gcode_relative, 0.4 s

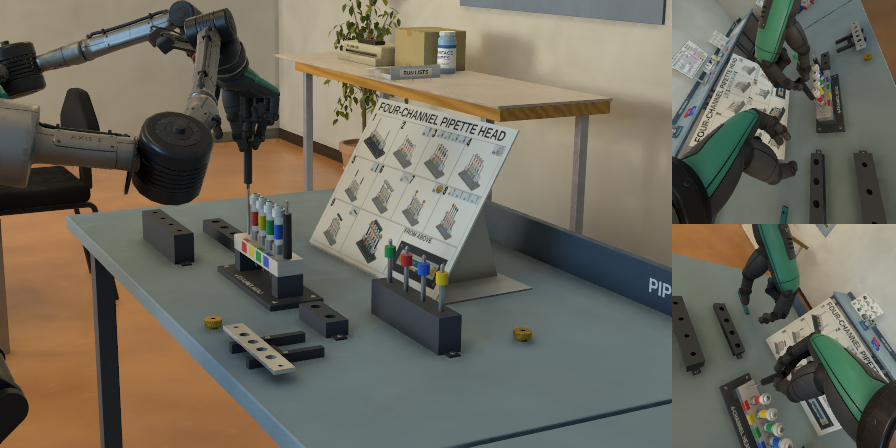R 561 69 228, 4 0 -100, 80 59 3, 7, tips 15 35 124, 24 56 126, 6 58 126, -10 41 63, -21 40 56. L 579 206 221, 0 0 -100, -51 86 0, 33, tips 15 -23 125, 23 -71 125, 6 -71 126, -10 -40 66, -21 -39 60. Base. Camera -67 -1651 548, 41 88 -24, 91 -42 0

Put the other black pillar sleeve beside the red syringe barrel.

T1 G91 G1 X0.4 Y-0.6 Z-30.6 A0.0 B0.0 C0.0 S0.0
T2 G91 G1 X0.0 Y0.0 Z0.0 A0.0 B0.0 C0.0 S33.7
